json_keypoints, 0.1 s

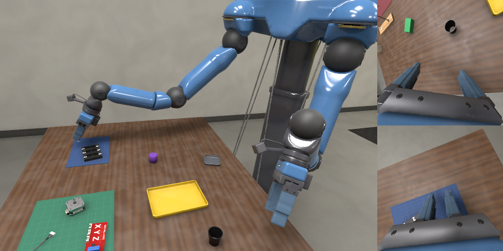R 709 -509 900, 38 -32 -87, -64 -77 0, 26. L 554 280 965, 49 8 -87, -76 -44 -47, 94. Base. Camera 994 402 1372, -65 -62 -43, -71 70 5
{"right": {"points": [663.0, -470.5, 1004.3, 723.6, -491.0, 900.2, 694.3, -526.7, 900.4]}, "left": {"points": [494.6, 271.0, 1068.9, 510.3, 255.5, 937.9, 597.3, 305.4, 992.0]}, "base": [0.0, 0.0, 0.000]}

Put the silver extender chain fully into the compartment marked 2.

{"right": {"points": [660.0, -494.3, 989.3, 718.5, -518.6, 885.8, 695.6, -546.6, 885.7]}, "left": {"points": [494.6, 270.5, 1069.0, 510.3, 255.1, 938.0, 597.3, 305.0, 992.2]}, "base": [0.0, -0.1, 0.000]}
